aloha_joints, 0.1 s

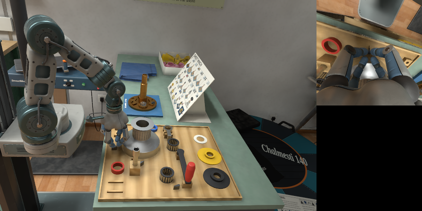R joints 84 -109 4 136 0 38 -38, 326 -48 895, 3 1 -100, 45 89 3, 18, tips 0 -18 158, 18 0 157, 0 18 157, -18 0 157. Torso joints 582. Base. Camera 374 -851 1550, 13 86 -50, 99 -9 10
[1.462, -1.905, 0.071, 2.374, 0.000, 0.664, -0.658, 0.11, 0.000, -0.018, 0.158, 0.018, 0.000, 0.157, 0.000, 0.018, 0.157, -0.018, 0.000, 0.157, 0.582, 0.000, 0.000, 0.000]

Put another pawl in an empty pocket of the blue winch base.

[1.460, -1.911, 0.099, 2.388, 0.007, 0.614, -0.627, 0.12, 0.000, -0.019, 0.158, 0.020, 0.000, 0.157, 0.000, 0.018, 0.157, -0.019, 0.000, 0.157, 0.582, 0.000, 0.000, 0.000]
